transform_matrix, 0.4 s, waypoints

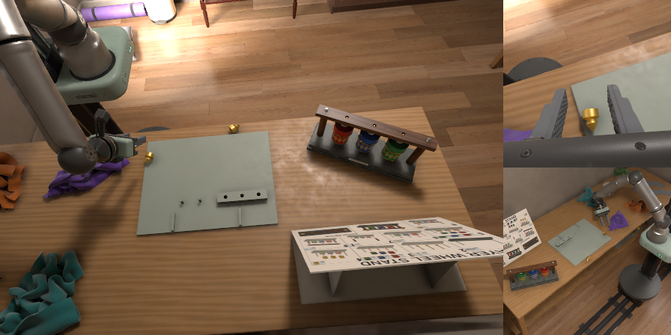R 243 -355 138, 19 68 -71, 97 -26 0, 42. Base. Camera 603 -858 833, -3 47 -88, 100 -7 -6
matrix: 0.184 0.965 0.186 0.243 0.682 -0.261 0.683 -0.355 0.708 0.001 -0.706 0.138; gripper: 0.042
base: 0.000 0.000 0.000

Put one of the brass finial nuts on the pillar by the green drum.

matrix: 0.147 0.978 0.149 0.244 0.693 -0.209 0.690 -0.354 0.706 0.002 -0.708 0.026
